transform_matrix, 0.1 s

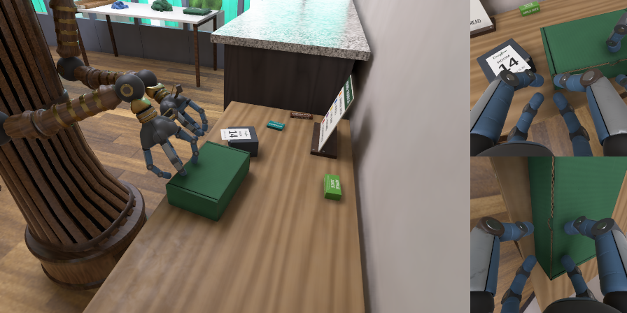R 671 -132 887, 51 -6 -86, 52 -77 36, 75, tips 0 -47 179, 48 0 179, 0 48 179, -47 0 179. L 661 60 902, 82 -20 -53, 13 -85 51, 32, tips 0 26 178, 25 0 178, 0 -26 178, -25 0 178. Base. Camera 1023 -759 1465, -20 77 -60, 96 28 3
right matrix: 0.686 0.524 0.505 0.671 0.631 -0.773 -0.055 -0.132 0.362 0.357 -0.861 0.887; gripper: 0.075; thumb: 0.000 -0.047 0.179; index: 0.048 0.000 0.179; middle: 0.000 0.048 0.179; ring: -0.047 0.000 0.179
left matrix: 0.554 0.126 0.823 0.661 0.489 -0.849 -0.199 0.060 0.674 0.513 -0.532 0.902; gripper: 0.032; thumb: 0.000 0.026 0.178; index: 0.025 0.000 0.178; middle: 0.000 -0.026 0.178; ring: -0.025 0.000 0.178
base: 0.000 0.000 0.000

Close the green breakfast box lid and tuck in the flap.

right matrix: 0.679 0.505 0.533 0.668 0.630 -0.774 -0.069 -0.132 0.377 0.382 -0.844 0.876; index: 0.047 0.000 0.178; middle: 0.000 0.047 0.179
left matrix: 0.554 0.127 0.823 0.664 0.489 -0.850 -0.198 0.067 0.674 0.512 -0.533 0.909; gripper: 0.021; thumb: 0.000 0.020 0.175; index: 0.016 0.000 0.174; middle: 0.000 -0.016 0.174; ring: -0.016 0.000 0.174
base: 0.000 0.000 0.001
